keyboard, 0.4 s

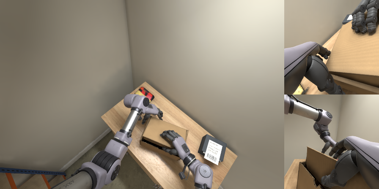R 117 765 171, -65 65 39, -10 -58 81, 59, tips 15 8 125, 24 82 125, 5 83 126, -14 84 122, -35 82 109. L 62 811 308, 4 97 -24, -96 -3 -28, 96, tips 15 12 123, 26 -105 125, 5 -106 125, -16 -106 122, -40 -102 103. Base. Camera 1765, 0 85 52, 100 0 0

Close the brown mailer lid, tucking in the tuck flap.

R> d3 r1 w1 k3 q1 j1 z6 thumb -1 -11 1 index 1 10 1 middle 0 11 1 ring -1 8 0 little -2 8 0
